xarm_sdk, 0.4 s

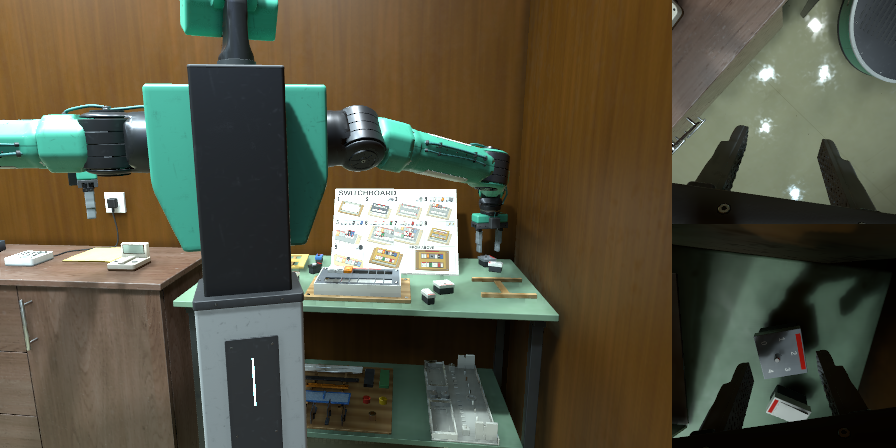R 487 -816 63, 0 0 -100, -5 -100 0, 56. L 440 412 257, 0 0 -100, -96 -27 0, 62. Base. Camera -902 -2 459, 96 -19 -20, -20 -98 -2
right.set_servo_cartesian([487.2, -816.4, 62.5, 180.0, 0.1, -2.7])
right.set_gripper_position(432)
left.set_servo_cartesian([439.7, 411.8, 257.2, 179.8, 0.3, -74.3])
left.set_gripper_position(478)
base.move(0.0, 0.0, 0.0)

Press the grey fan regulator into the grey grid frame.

right.set_servo_cartesian([487.6, -814.1, 35.7, 180.0, 0.2, -2.7])
left.set_servo_cartesian([439.9, 411.6, 257.1, 179.8, 0.2, -74.3])
base.move(-0.1, -0.2, 0.0)
